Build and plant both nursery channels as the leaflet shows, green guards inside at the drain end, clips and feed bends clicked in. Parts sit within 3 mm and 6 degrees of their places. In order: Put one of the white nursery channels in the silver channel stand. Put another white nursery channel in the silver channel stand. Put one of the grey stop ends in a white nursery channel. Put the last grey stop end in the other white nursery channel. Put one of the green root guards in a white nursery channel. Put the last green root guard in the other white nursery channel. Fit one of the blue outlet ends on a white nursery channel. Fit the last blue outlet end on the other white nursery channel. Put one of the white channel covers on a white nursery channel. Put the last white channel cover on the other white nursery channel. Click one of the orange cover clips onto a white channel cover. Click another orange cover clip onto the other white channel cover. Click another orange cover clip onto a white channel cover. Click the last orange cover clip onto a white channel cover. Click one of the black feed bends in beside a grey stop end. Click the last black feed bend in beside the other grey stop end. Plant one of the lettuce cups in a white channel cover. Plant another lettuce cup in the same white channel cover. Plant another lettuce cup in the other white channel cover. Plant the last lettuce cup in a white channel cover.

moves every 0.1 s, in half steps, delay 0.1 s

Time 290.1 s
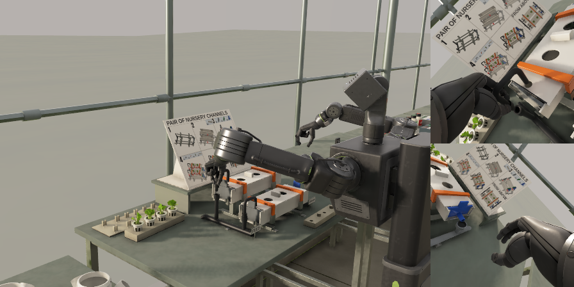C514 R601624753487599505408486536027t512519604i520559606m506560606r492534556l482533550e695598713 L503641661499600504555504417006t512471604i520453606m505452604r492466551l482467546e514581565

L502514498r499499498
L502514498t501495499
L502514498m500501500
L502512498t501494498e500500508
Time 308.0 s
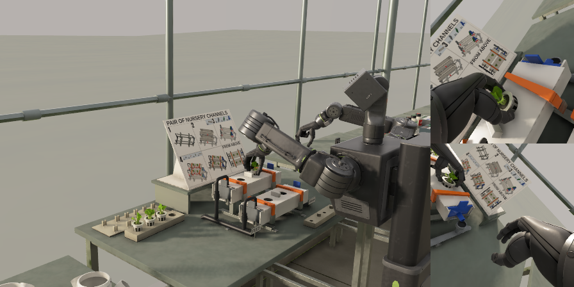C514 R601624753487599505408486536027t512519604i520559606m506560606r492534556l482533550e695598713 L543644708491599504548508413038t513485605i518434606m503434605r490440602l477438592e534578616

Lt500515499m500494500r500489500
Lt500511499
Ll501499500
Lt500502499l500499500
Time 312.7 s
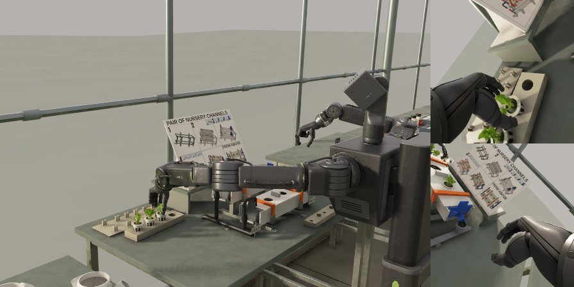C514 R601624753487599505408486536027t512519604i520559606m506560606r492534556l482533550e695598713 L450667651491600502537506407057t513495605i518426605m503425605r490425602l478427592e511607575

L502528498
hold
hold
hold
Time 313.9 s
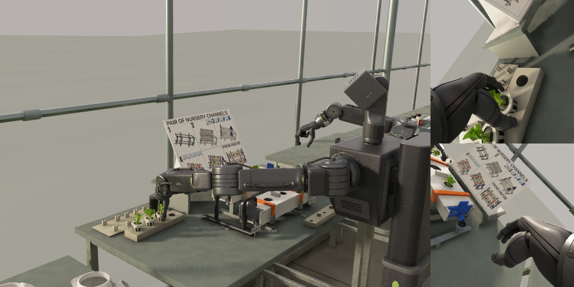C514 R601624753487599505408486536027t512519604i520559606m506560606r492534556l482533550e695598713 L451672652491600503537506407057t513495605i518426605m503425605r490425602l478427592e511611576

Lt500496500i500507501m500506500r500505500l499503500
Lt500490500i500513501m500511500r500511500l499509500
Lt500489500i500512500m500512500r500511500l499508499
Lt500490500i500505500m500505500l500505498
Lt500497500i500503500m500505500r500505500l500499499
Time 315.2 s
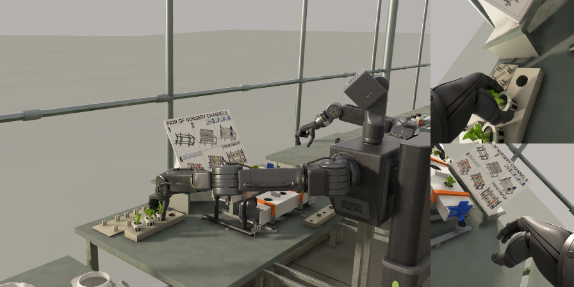C514 R601624753487599505408486536027t512519604i520559606m506560606r492534556l482533550e695598713 L451672652491600503537506407029t512483604i518441605m503441605r490446603l477445592e511611576

L504456499
L511424502
Re496496501 L522402507500496500500e498438484
L550384521500490500500e501414479
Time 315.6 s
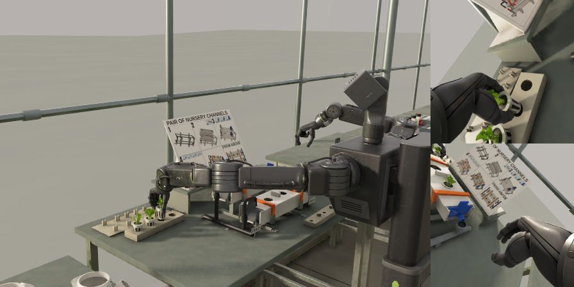C514 R601624753487599505408486536027t512519604i520559606m506560606r492534556l482533550e695598713 L452662652491600503538506408029t512483604i518441605m503441605r490446603l477445592e511605573

L582376537500482500500
L614384552500478502500
L633400562500474502500t501496500i499503500
L645418567500472502500e523412528
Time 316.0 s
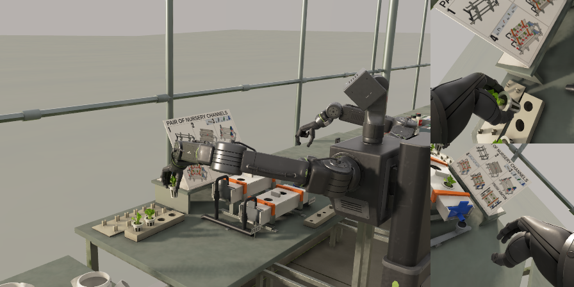C514 R601624753487599505408486536027t512519604i520559606m506560606r492534556l482533550e695598713 L465644659490599502547506412029t512483604i518441605m503441605r490446603l477445592e512592570

L650432572500472500500t501497500e528418549
L654442573500470500500t501498500m500499500e534426566
L656446573500470500500e539434581
L657452575500470500500i500503500e546440592
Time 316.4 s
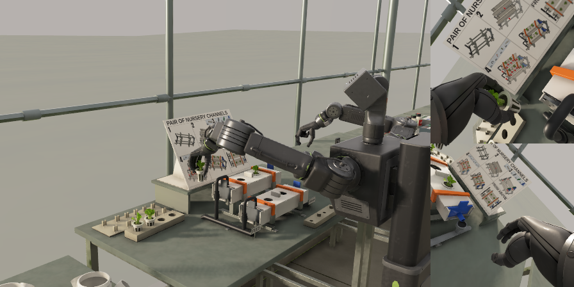C514 R601624753487599505408486536027t512519604i520559606m506560606r492534556l482533550e695598713 L493632672489599500562507422030t513483605i517440606m503441605r490446603l477445592e518575580

L656460573500472500500t500498500i500502500e554446602
L645476569500476500500e556460602
L631490560500482500500t500499499e554474594
L601514547e543492578
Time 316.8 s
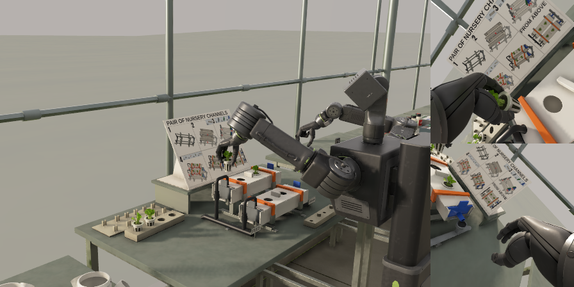C514 R601624753487599505408486536027t512519604i520559606m506560606r492534556l482533550e695598713 L516627683488599498572507431031t513484605i517440606m503440605r490446603l477445592e524568592

L571534531500494500500
L538540516t499498500
L517534504
L506520499
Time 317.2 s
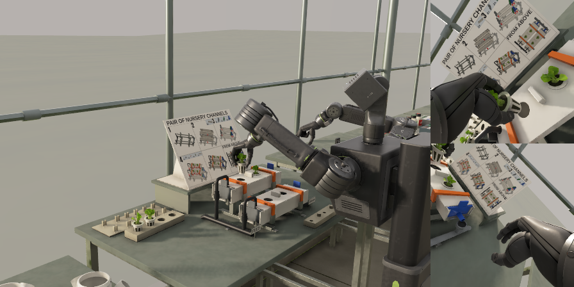C514 R601624753487599505408486536027t512519604i520559606m506560606r492534556l482533550e695598713 L527632689488599497575507434031t512484604i517441606m503440605r490446603l477445592e530567603

hold
hold
Lt501498500
hold
hold
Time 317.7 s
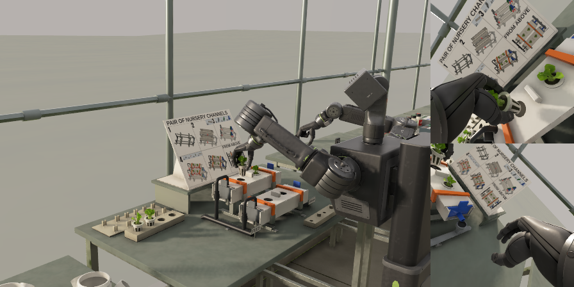C514 R601624753487599505408486536027t512519604i520559606m506560606r492534556l482533550e695598713 L528634689488599497575507434031t512484605i517441606m503440605r490446603l477445592e530568604

hold
L499498496
L497500497
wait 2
L499498496
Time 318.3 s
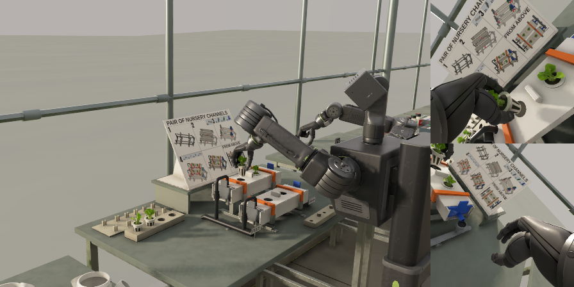C514 R601624753487599505408486536027t512519604i520559606m506560606r492534556l482533550e695598713 L528634689488599497575507434031t513484605i517441606m503440605r490446603l477445592e530568604

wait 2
L498504498502500500500
L496508499504500499500
L494512499
L497514497
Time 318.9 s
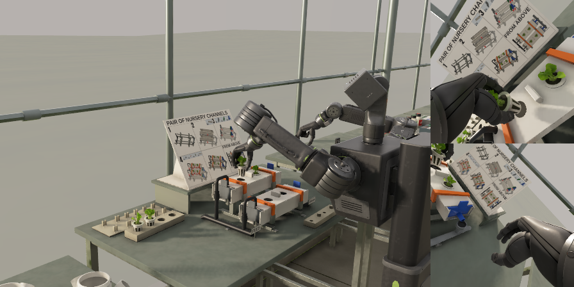C514 R601624753487599505408486536027t512519604i520559606m506560606r492534556l482533550e695598713 L527634689488599498575507434031t513484605i517441606m503440605r490446603l477445592e530569604

L499520496
L501526496
L500532498
L502534498
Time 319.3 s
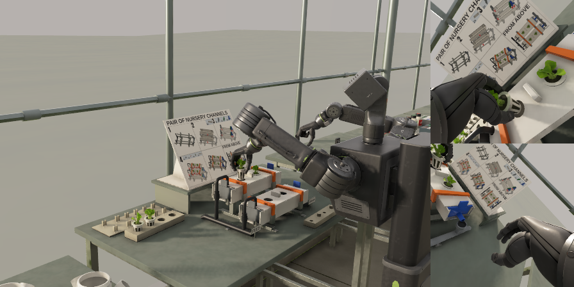C514 R601624753487599505408486536027t512519604i520559606m506560606r492534556l482533550e695598713 L527638689489599499575508434031t513484605i517441606m503440605r490446603l477445592e529571604

L500528498
L502522498
hold
hold
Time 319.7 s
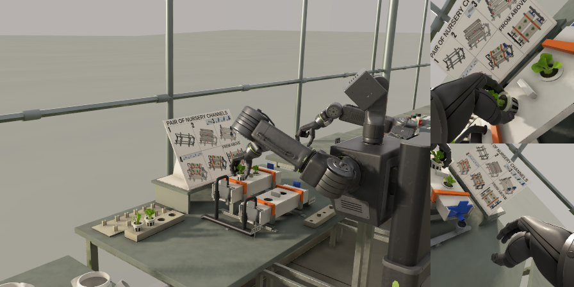C514 R601624753487599505408486536027t512519604i520559606m506560606r492534556l482533550e695598713 L527643689489599499575508434031t513484605i517441606m503440605r490446603l477445592e528573606

L499500496
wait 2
Lt500499500i500501500
Lt499500500i500501500
Lt500501500i500499500m500499500r500499500l500499500
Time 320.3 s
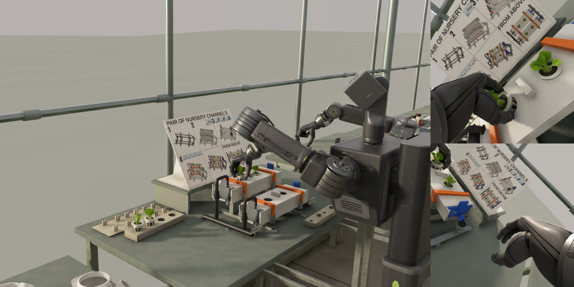C514 R601624753487599505408486536027t512519604i520559606m506560606r492534556l482533550e695598713 L527644689489599499575508434031t512484605i518440606m503440605r490446603l477445592e528574606

Lt500502500i500498500m500498500r500498500l500498500
Lt500503500i500497500m500497500r500497500l500497500
Lt500503500i500497500m500496500r500496500l500496500
Lt500507500i500491499m500492500r500489500l500487500
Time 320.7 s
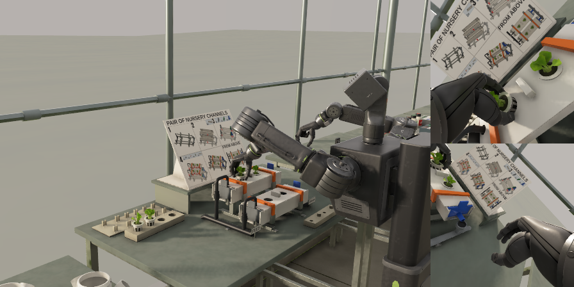C514 R601624753487599505408486536027t512519604i520559606m506560606r492534556l482533550e695598713 L527644689489599499575508434036t512487605i518438606m503438605r490444603l477443592e528574606

Lt500510500i500488499m500489500r500483500l500484500
Li500491500r500487500l501488500
Lt501507500i500496500r500492499
Lt501503500l500498500
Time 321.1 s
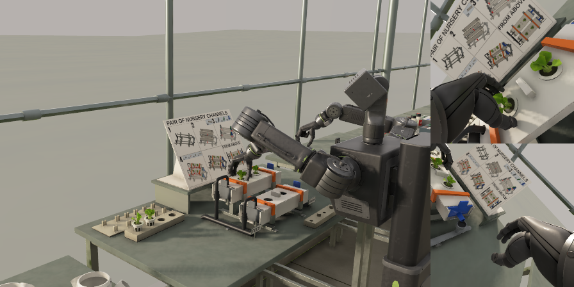C514 R601624753487599505408486536027t512519604i520559606m506560606r492534556l482533550e695598713 L527644689489599499575508434057t512496605i518426606m503427605r490428603l477426592e528574606

Lt501500500
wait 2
L502474498t500498500i500499500m500499500r500499500l500498499e507484496
L499448496e508474490
L494422493e508464480
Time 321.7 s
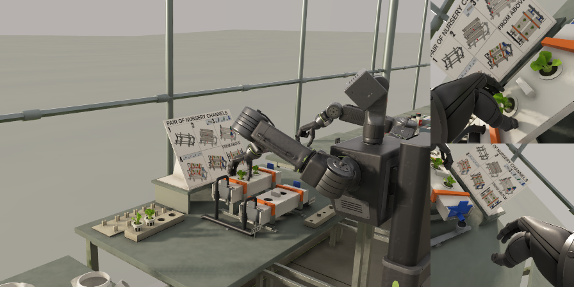C514 R601624753487599505408486536027t512519604i520559606m506560606r492534556l482533550e695598713 L527643689489599499575508434058t513497605i518426605m503426605r490425602l477426592e528573606

L482414484e501466469
L450424462e486474446
L414440440500498498500e470486423
L383466418e458502405
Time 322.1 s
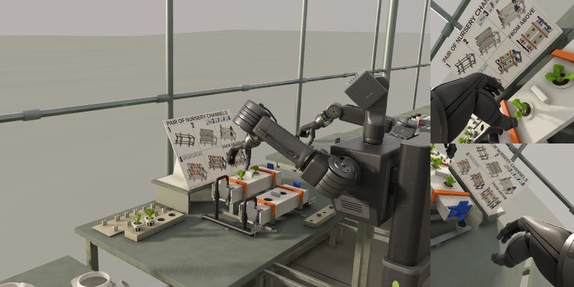C514 R601624753487599505408486536027t512519604i520559606m506560606r492534556l482533550e695598713 L524630687489599499575508434058t513496605i518425606m503425605r490425602l478427592e529567600

L364490406500496498500e454518400
L356510400e456528399
L356520400500496500500e462536406
L358528399e468540413
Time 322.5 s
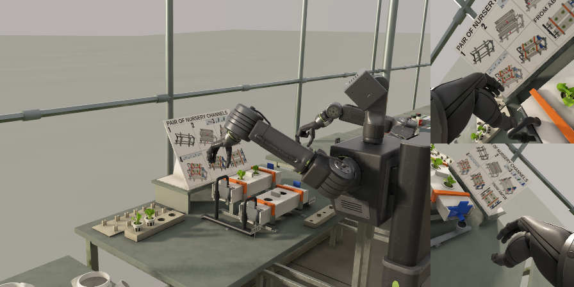C514 R601624753487599505408486536027t512519604i520559606m506560606r492534556l482533550e695598713 L502627673490599499576507435058t513496605i518425606m503425605r490425602l478427592e521569583

L358530401500496500500
L358532401e473562426
L356532402500496500500
L356534400
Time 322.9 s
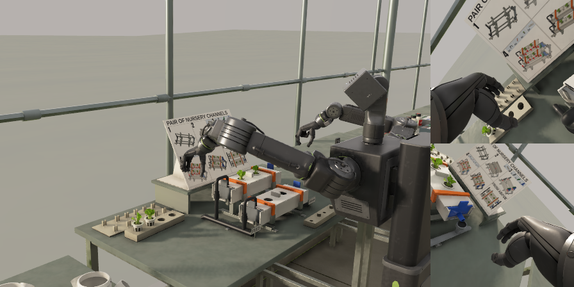C514 R601624753487599505408486536027t512519604i520559606m506560606r492534556l482533550e695598713 L478631657491600499577506437058t513496605i518425606m503425605r490425602l478427592e516577569

L358536399500496500500
L361544403e488548482
L366550408502496500500e489548498
L381560419
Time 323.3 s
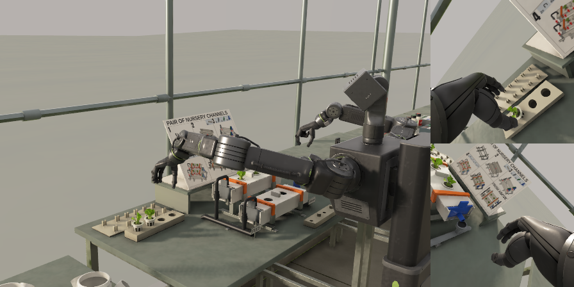C514 R601624752487599505408486536027t512519604i520559606m506560606r492534556l482533550e695598713 L451639639492600498578505438058t513496605i518425605m503425605r490425602l478427592e512588561

L400566431
L432570452
L458570471
L483556488
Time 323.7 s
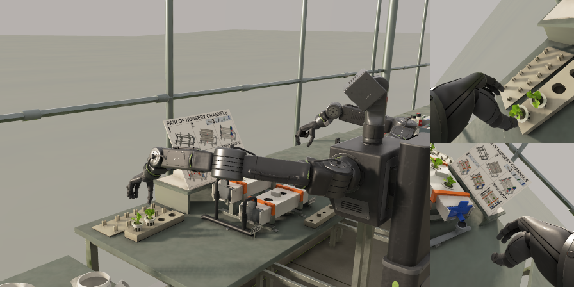C514 R601624753487599505408486536027t512519604i520559606m506560606r492534556l482533550e695598713 L435649628492600499579505439058t513496605i518425605m503425605r490425602l478427592e511595563

L495540495
L500520500
hold
hold
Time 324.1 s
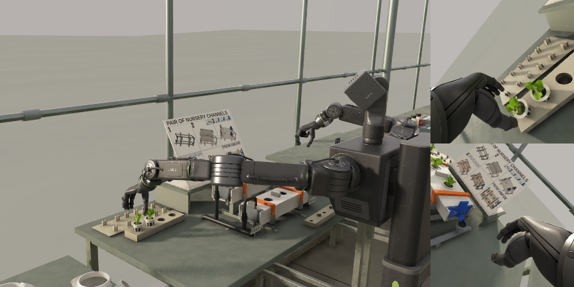C514 R601624753487599505408486536027t512519604i520559606m506560606r492534556l482533550e695598713 L433657627492600499579506439058t513496605i518425605m503425605r490425602l478427592e511600565

hold
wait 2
L504498499
L506498501
hold
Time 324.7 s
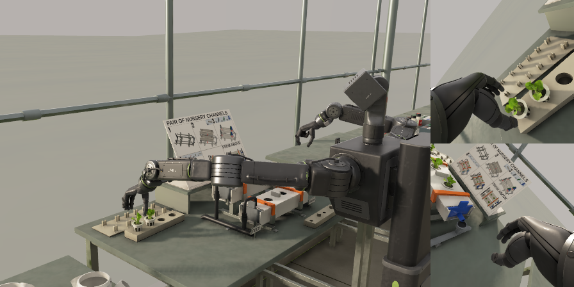C514 R601624753487599505408486536027t512519604i520559606m506560606r492534556l482533550e695598713 L433657627491600499579506439058t513496605i518425605m503425605r490425602l478427592e511600565

hold
hold
L500526500498500500500
L498552500
L498570500
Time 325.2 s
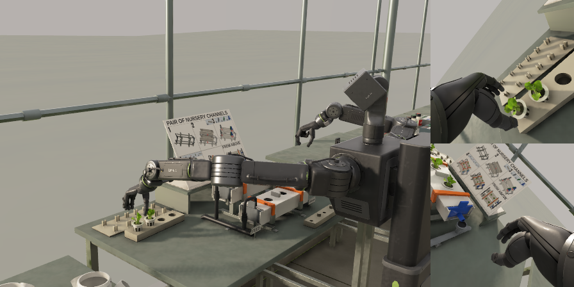C514 R601624752487599505408486536027t512519604i520559606m506560606r492534556l482533550e695598713 L433659627491600498579506439058t513496605i518425605m503425605r490425602l478427592e510602566

L500568498e499530523
L502552498e499522521
L502534498500500502500e501514514
L502518498e502512508
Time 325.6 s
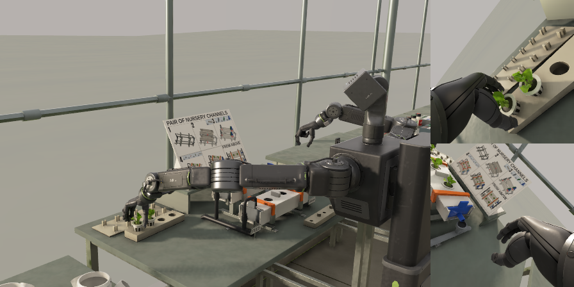C514 R601624753487599505408486536027t512519604i520559606m506560606r492534556l482533550e695598713 L433669628492600498579505439058t513496605i518425605m503425605r490425602l478427592e510606569

hold
hold
hold
Lt500498500i500502500m500503500r500503500l499500500
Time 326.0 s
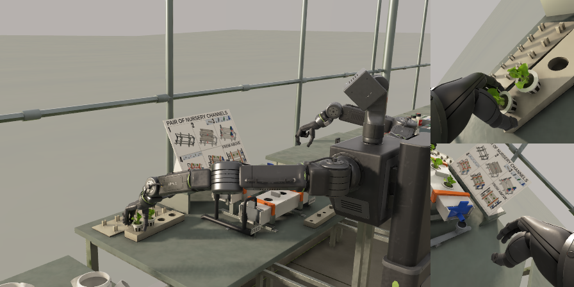C514 R601624753487599505408486536027t512519604i520559606m506560606r492534556l482533550e695598713 L432672627491600498579506439058t513496605i518425605m503425605r490425602l478427592e510607569

Lt500492500i500508500m500508500r500509500l499506500
Lt500489500i500511500m500512500r500512500l499509499
Lt500489500i500511500m500511500r500511500
Lt500497500i500505500m500505500r500505500l500501499
Lt500497500i500504500m500503500r500503500l500502500
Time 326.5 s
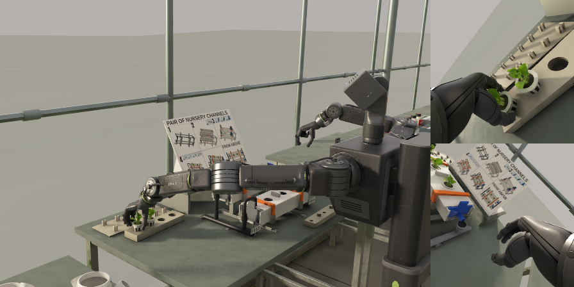C514 R601624753487599505408486536027t512519604i520559606m506560606r492534556l482533550e695598713 L432672627491600498579506439034t513485605i518437606m503438605r490438602l477436591e510607569

Lm500501500
Lt500494499i500504499m500502500
Lt500494499i500504499m500502500r500506500l500506500
Lt500494499i500504500m500503500r500507500l500507500
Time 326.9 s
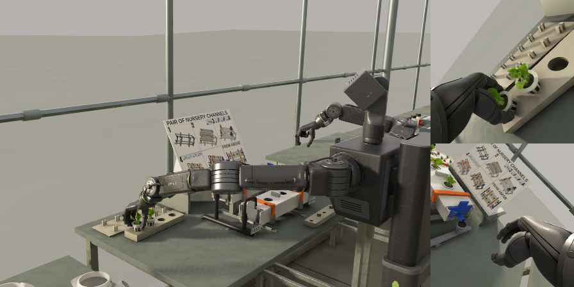C514 R601624753487599505408486536027t512519604i520559606m506560606r492534556l482533550e695598713 L432672627491600498579506439030t513483605i518440605m503440605r490440602l477438592e510607569

hold
Li500505499r500503500
Lt501497499i500504499
Lt501497500
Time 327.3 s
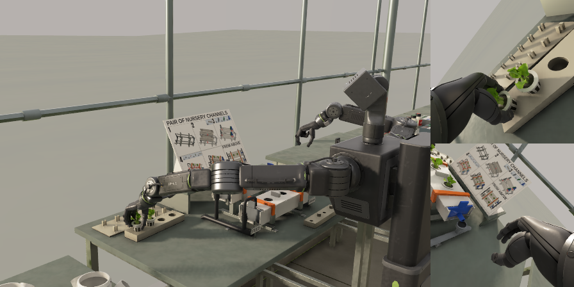C514 R601624753487599505408486536027t512519604i520559606m506560606r492534556l482533550e695598713 L432672627491600498579506439028t513482604i518440606m503442605r490446602l476444592e510607569

Lt501498500i500502500
L502488500t500498500
L502470500t500498500
L504442499
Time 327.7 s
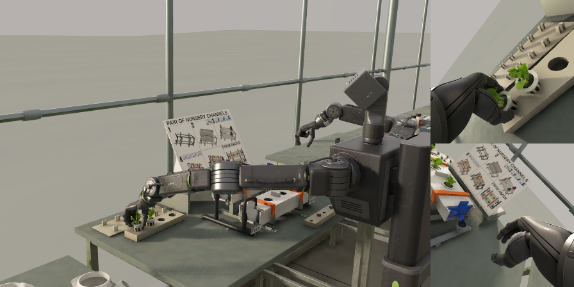C514 R601624753487599505408486536027t512519604i520559606m506560606r492534556l482533550e695598713 L432672627491600498579506439029t513483605i518440606m503442605r490447602l477444592e510607569

L507416496m500499500
L520398497t500498500i499501500
L539392499500504500500
L570404502500506500500e511438440
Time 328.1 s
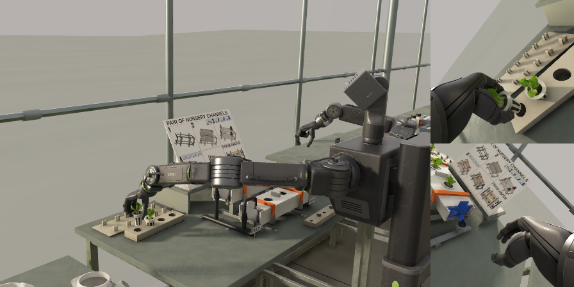C514 R601624753487599505408486536027t512519604i520559606m506560606r492534556l482533550e695598713 L434658628491600498579506439030t513483605i518440606m503441605r490447602l477444592e511598563

L606432505500510500500e518444424
L638458510500512500500
L659474513500514498500
L671478520500516498500
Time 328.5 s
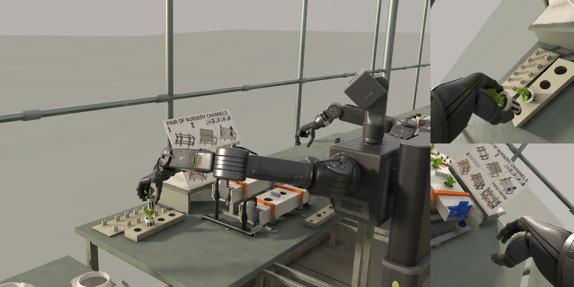C514 R601624753487599505408486536027t512519604i520559606m506560606r492534556l482533550e695598713 L448647629490599498576507435030t513483605i517440606m503441605r490447602l477444592e513591553

L675478528500518498500t500499500
L674478534500518498500e512486471
L673478540500518498500e506480492
L670480545500518498500e502474516
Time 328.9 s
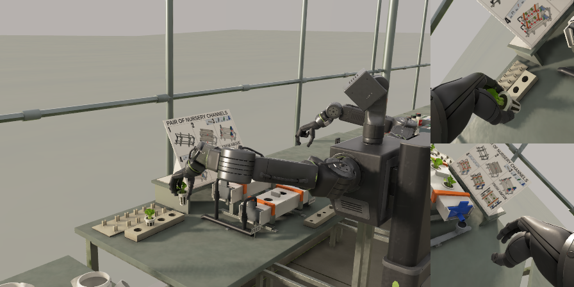C514 R601624752487599505408486536027t512519604i520559606m506560606r492534556l482533550e695598713 L476643633489599499569507428030t513484605i517440606m503441605r490447602l477445592e516589544

L670480551500518498500e496470536
L667480558500518498500e493464559
L665480565500518498500e492458580
L662480570502518500500e497452601
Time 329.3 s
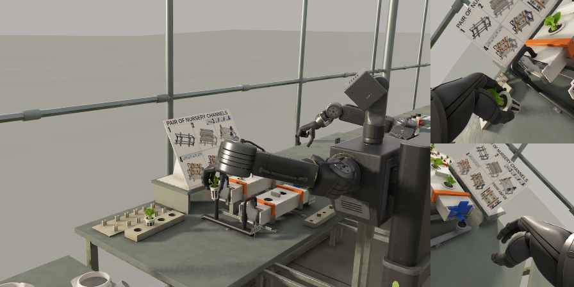C514 R601624753487599505408486536027t512519604i520559606m506560606r492534556l482533550e695598713 L504639641489599500562507422031t513484605i517440606m503441605r490447602l477445592e516584548

L659480576502518500500e502448618
L653480578500518498500e511450631
L645480580500516498500e523452636
L628492573500512498500
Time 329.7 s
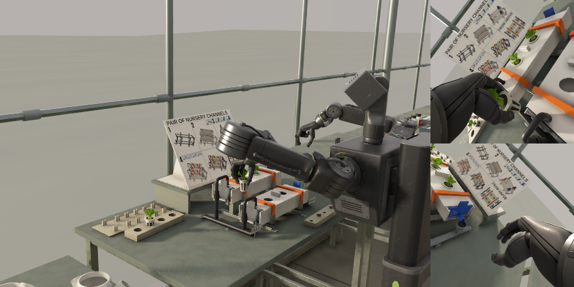C514 R601624753487599505408486536027t512519604i520559606m506560606r492534556l482533550e695598713 L531636654489599502554508416031t513484605i517440606m503441605r490447602l477445592e516576566

L605514564502508498500
L576538546502506498500
L547558526
L523558511
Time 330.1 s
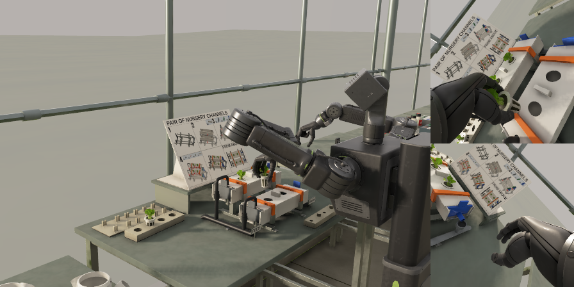C514 R601624753487599505408486536027t512519604i520559606m506560606r492534556l482533550e695598713 L551638666489599502549507413031t513484605i517440606m503441605r490447602l477444592e521573590

L509548502e498524527
L504530499
L502516498
hold
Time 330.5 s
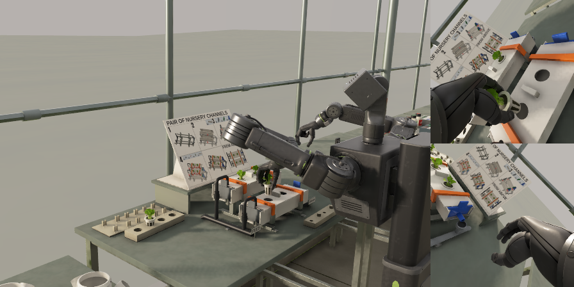C514 R601624753487599505408486536027t512519604i520559606m506560606r492534556l482533550e695598713 L553646667490599502549507413031t513484605i517440606m503441605r490447602l477444592e520576593

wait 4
L499498496
hold
hold
L499498496
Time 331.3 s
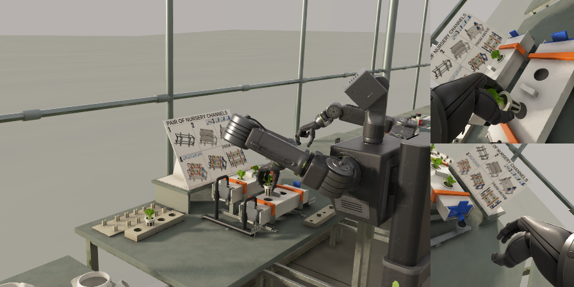C514 R601624753487599505408486536027t512519604i520559606m506560606r492534556l482533550e695598713 L553647667490599502548507413031t513484605i517440606m503441605r490447602l477444592e520577593

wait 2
L501508496500500502500
L501516496500502502500
L501526496
L499532496
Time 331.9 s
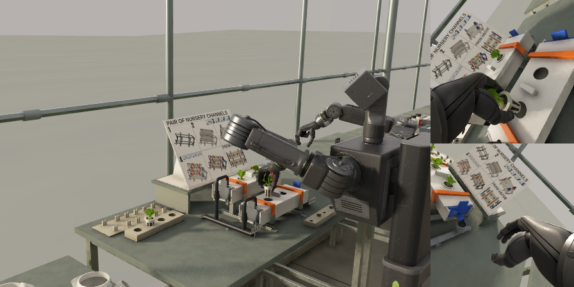C514 R601624753487599505408486536027t512519604i520559606m506560606r492534556l482533550e695598713 L553648667489599502548507413031t513484605i517440606m503441605r490447602l477444592e520577593

L499534496
L500534498
L502528498
L502522498
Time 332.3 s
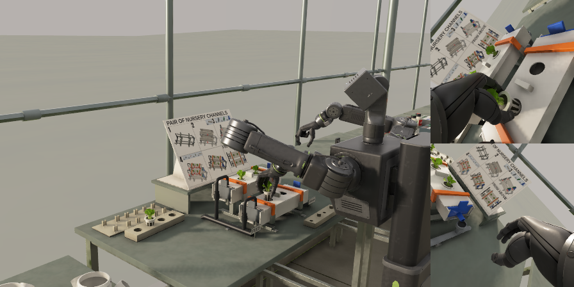C514 R601624753487599505408486536027t512519604i520559606m506560606r492534556l482533550e695598713 L552653667489599503548508412031t513484605i517440606m503441605r490447602l477444592e519581595

L502512498
hold
hold
hold
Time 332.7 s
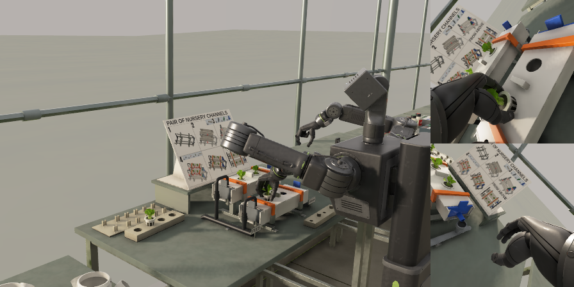C514 R601624753487599505408486536027t512519604i520559606m506560606r492534556l482533550e695598713 L553656667489599503548508412030t513484605i517440606m503441605r490447602l477444592e519583596

L499500496t500499500i500501500
Lt501500500i500501500
Lt500501500i500499500m500499500r500499500l500499500
Lt500502500i500498500m500498500r500498500l500498500
Lt500503500i500497500m500497500r500497500l500497500
Lt500504500i500497500m500496500r500496500l500496500
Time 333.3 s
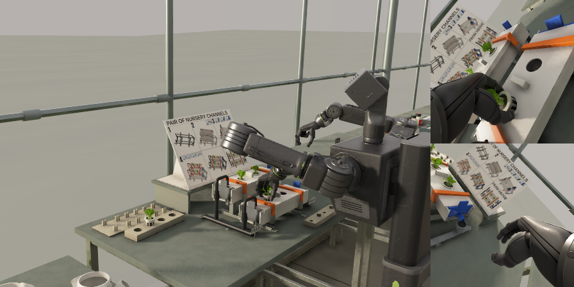C514 R601624753487599505408486536027t512519604i520559606m506560606r492534556l482533550e695598713 L552656667489599503548507412032t513484605i517438606m503440605r490446602l476444592e519583596

Lt500510500i500492500m500491500r500488500l500487500
Lt500515499i500489499m500488500r500482500l500483500
Lt500515499i500492499r500487500
Lt500511499r500492500
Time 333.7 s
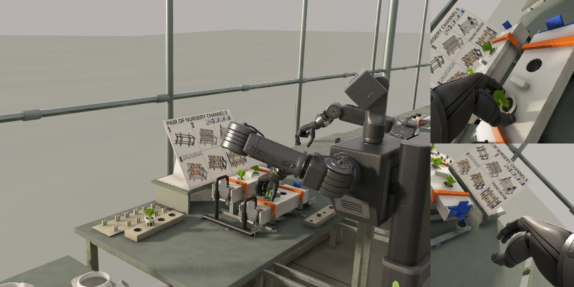C514 R601624753487599505408486536027t512519604i520559606m506560606r492534556l482533550e695598713 L552656667489599502548507412049t512492605i517430606m503431606r490434602l476430592e519583596

Lm500499500
hold
Lt501500500
Lt501498500
Lt501497500
Lt500496500
Lt500496501
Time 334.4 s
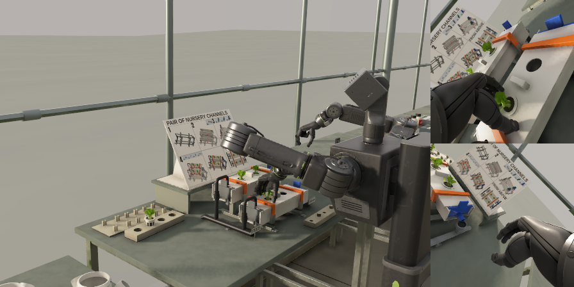C514 R601624753487599505408486536027t512519604i520559606m506560606r492534556l482533550e695598713 L552656667489599503548507412061t513500604i517426605m503426605r489426602l476424592e519583596

Lt500496501
Lt500496501
L500488498t500497500i500499500m500499500r500499500l501499500e506486501
L500464498
